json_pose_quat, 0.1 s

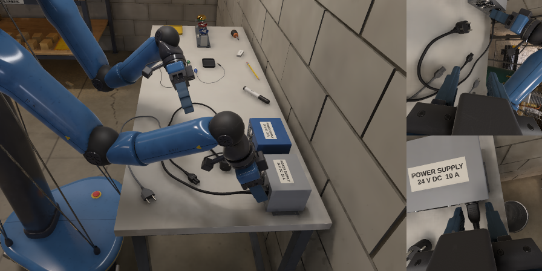R 703 -354 60, 46 0 -89, 0 -100 0, 40. L 526 -113 153, 27 -75 -61, -13 -66 74, 50. Camera 505 -843 646, 7 77 -64, 100 -6 4
{"right": {"position": [0.703, -0.354, 0.060], "rotation": [0.001, -0.972, -0.001, -0.235], "gripper": 0.040}, "left": {"position": [0.526, -0.113, 0.153], "rotation": [0.415, 0.897, -0.004, 0.150], "gripper": 0.050}}

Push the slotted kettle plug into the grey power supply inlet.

{"right": {"position": [0.703, -0.352, 0.061], "rotation": [0.001, -0.972, -0.001, -0.233], "gripper": 0.042}, "left": {"rotation": [0.415, 0.897, -0.003, 0.151]}}
